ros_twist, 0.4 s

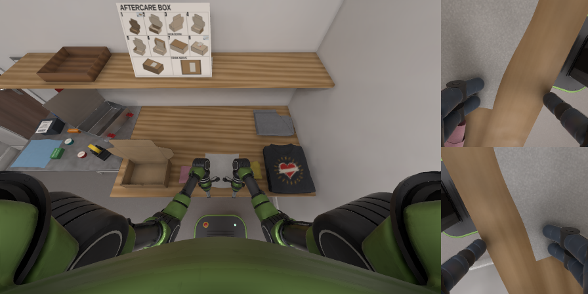R 335 -93 18, -3 1 -100, 97 -24 -3, 66, tips 0 -41 145, 12 40 147, -12 45 146. L 337 84 18, -2 -1 -100, -97 -24 2, 68, tips 0 41 145, 12 -42 146, -12 -46 147. Base. Head 0 60. Camera 99 0 975, 50 0 -87, 0 -100 0

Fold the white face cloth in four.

right_twist: {linear: {x: -0.033, y: -0.002, z: -0.021}, angular: {x: -0.12, y: -0.49, z: -0.01}}
right_gripper: {position: 0.055}
right_thumb: {thumb_x: 0.000, thumb_y: 0.012, thumb_z: 0.000}
right_index: {index_x: 0.000, index_y: -0.010, index_z: -0.001}
right_middle: {middle_x: 0.000, middle_y: -0.018, middle_z: 0.000}
left_twist: {linear: {x: -0.033, y: 0.003, z: -0.018}, angular: {x: 0.13, y: -0.48, z: -0.01}}
left_gripper: {position: 0.055}
left_thumb: {thumb_x: 0.000, thumb_y: -0.010, thumb_z: -0.002}
left_index: {index_x: 0.000, index_y: 0.010, index_z: 0.000}
left_middle: {middle_x: 0.000, middle_y: 0.006, middle_z: -0.002}
cmd_vel: {linear: {x: 0.000, y: 0.000}, angular: {z: 0.000}}
head: {pan: 0.00, tilt: 0.00}
